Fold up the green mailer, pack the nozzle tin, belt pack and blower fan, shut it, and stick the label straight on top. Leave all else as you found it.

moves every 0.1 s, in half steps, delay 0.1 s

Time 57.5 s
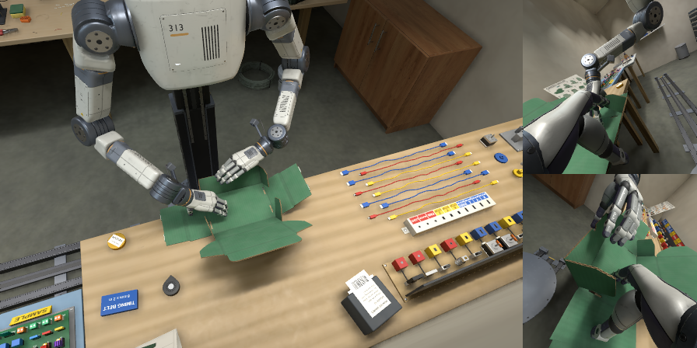C554 R468745385502600499597498525096t516490622i521604625m503608625r488607622l471605602e380687424 L487732416453586480564548560096t516509623i521396625m504393625r487393622l472397603e546675511

L514510477527474483500t494498500
Rm502493502 L514512477525472484500t493498500
Rt501502500m502492502 L515514479527472483500
Rt500502500 L514516481527472483500
L514516481526472481500
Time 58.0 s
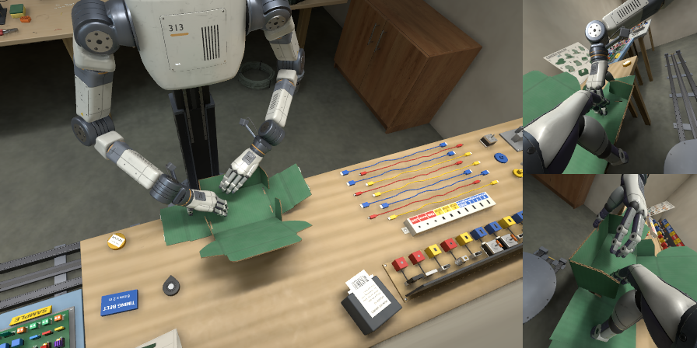C554 R468745385502600499597498525096t516490622i521604625m504608625r488607622l471605602e380687424 L490735412470595494550521584096t515509623i521396625m504393625r487393622l472397603e535679511

Rm502492503 L513516483527472483500t494498500
Rt500502501m502491503 L514514481527472483500
L514512481529472482500t495497500
L514510481529474482500e448520467
L513508483527472483500t496497500e480520458
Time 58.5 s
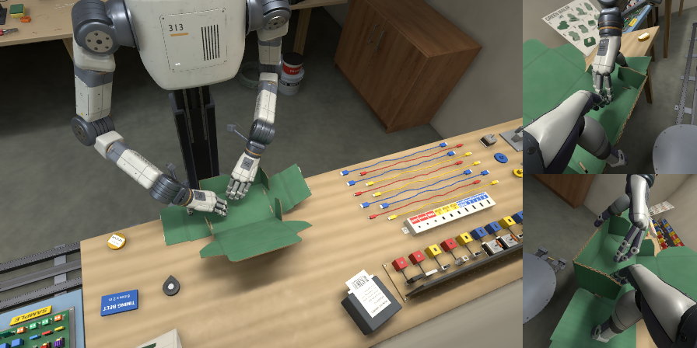C554 R468745385503600499597497525096t516490622i521604625m504607625r488607622l471605602e380687424 L493737410482598507532499595096t514510623i521396625m504393625r487393622l472397603e520683509

L513506483528472485500t498497500e506520454
Rm503491502 L513504480528472485500e517522444
L513502480530472484500t500498501e520522435
L513502480529472482500t501498501e524522430
L513502480529472482500e527520426
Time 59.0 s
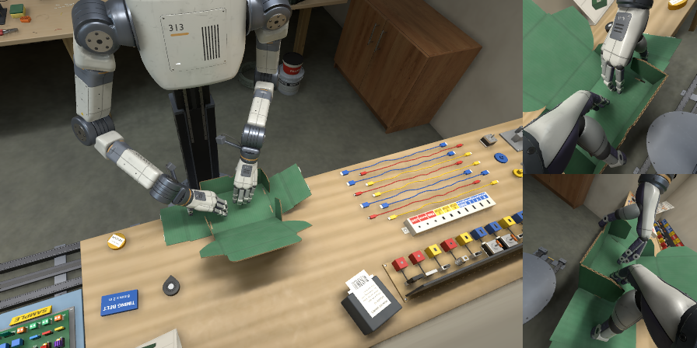C554 R469745385503600499597497525096t516490622i521604625m504607625r488607622l471605602e380687424 L496738407491596528504472596096t512510622i521396625m504393625r487393622l472397603e520689495

Rt499502500 L513510483524476485500t502496501e530514436
L510524486516484492500e523506455
Rm502491502 L507526493510492496500t503496501
L504520495
hold
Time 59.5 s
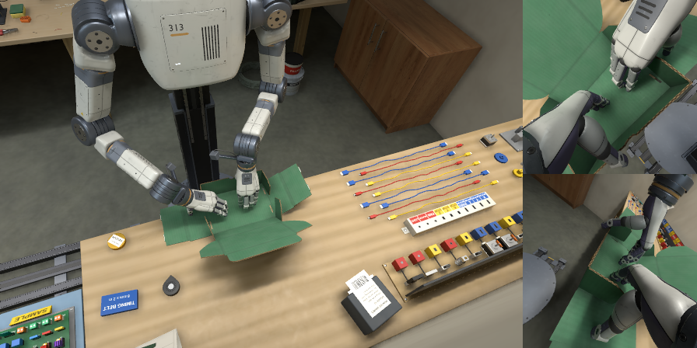C554 R468745385503600499597497524096t516490622i521604625m504607625r488607622l471605602e380687424 L498739404494592539488461591096t514512622i521396625m505395625r487393622l472397603e525690486

Rm503490502 L503516501503500498500t503495501
L503516501m499498501
hold
Rm503490502 Lt503496501m499497501
hold
Rm503489502 Lt503496501m498496500
